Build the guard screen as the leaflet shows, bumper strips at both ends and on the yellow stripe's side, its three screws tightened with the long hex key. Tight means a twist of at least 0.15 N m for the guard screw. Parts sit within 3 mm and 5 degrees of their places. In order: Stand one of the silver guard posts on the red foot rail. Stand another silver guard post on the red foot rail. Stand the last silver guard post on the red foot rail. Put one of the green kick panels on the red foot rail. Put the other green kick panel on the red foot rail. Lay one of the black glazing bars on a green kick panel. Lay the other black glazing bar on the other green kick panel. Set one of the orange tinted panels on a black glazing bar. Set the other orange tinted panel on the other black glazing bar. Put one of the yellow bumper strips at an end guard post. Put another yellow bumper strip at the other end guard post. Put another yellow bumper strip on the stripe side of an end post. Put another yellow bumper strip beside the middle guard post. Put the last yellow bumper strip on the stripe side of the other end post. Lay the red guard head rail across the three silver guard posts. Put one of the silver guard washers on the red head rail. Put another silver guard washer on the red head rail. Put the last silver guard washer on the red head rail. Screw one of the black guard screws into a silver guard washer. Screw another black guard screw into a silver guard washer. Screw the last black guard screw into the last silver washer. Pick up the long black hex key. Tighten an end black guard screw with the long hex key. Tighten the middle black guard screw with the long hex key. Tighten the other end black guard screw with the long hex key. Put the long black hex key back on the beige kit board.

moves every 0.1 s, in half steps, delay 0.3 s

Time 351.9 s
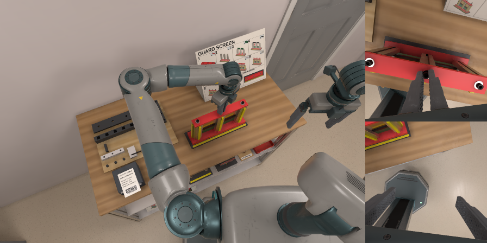C562 R604679336500600500600500499128e686630332 L534721376500600500578500562011e451646358

L500500498500634500500
L500500498500634500500
L500500498500634498500e498508500
L500500498500632498500
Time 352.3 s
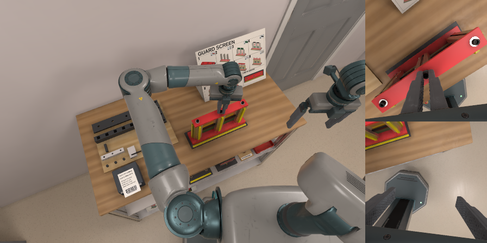C562 R604679336500600500600500499128e686630332 L534721376500600500599500484011e451647358

L500500498500632500500
L500500498500634500500
L500500498500634500500
L500500498500634498500e500506500
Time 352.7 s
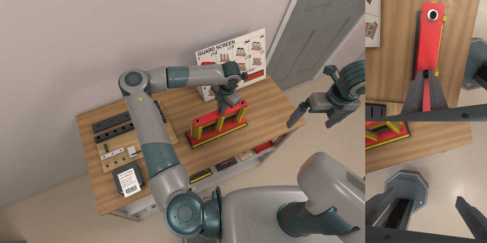C562 R604679336500600500600500499128e686630332 L533721376500600500554500416011e451648358

L500500498500634498500
L500500498500634500500
L500500496500632500500
L500500498500632500500
